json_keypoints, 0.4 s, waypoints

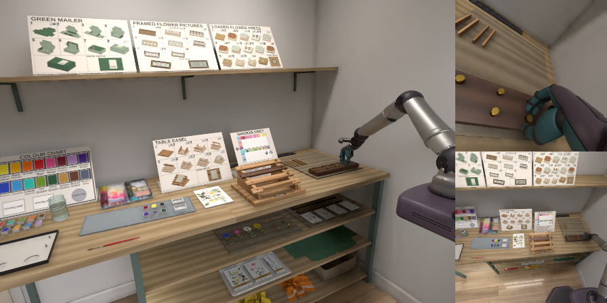R 722 -253 49, 0 0 -100, 94 -33 0, 24, tips 15 27 125, 24 65 125, 6 66 125, -10 40 66, -21 39 59. Base. Camera -350 997 580, 88 -38 -27, -40 -91 -4
{"arm": {"points": [721.7, -253.1, 169.3, 701.2, -246.1, 49.3, 742.2, -260.7, 49.3], "thumb": [14.9, 27.2, 124.5], "index": [23.8, 65.5, 125.1], "middle": [5.9, 66.0, 124.8], "ring": [-9.7, 40.5, 66.2], "little": [-21.4, 38.7, 59.2]}, "base": [0.0, 0.0, 0.000]}

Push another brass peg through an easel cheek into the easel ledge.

{"arm": {"points": [721.7, -253.2, 168.4, 704.0, -247.1, 48.4, 739.3, -259.7, 48.4], "thumb": [14.8, 27.4, 124.5], "index": [23.9, 58.1, 125.3], "middle": [5.9, 58.9, 125.4], "ring": [-9.7, 40.5, 66.4], "little": [-21.2, 38.7, 59.2]}, "base": [0.2, 0.0, 0.000]}
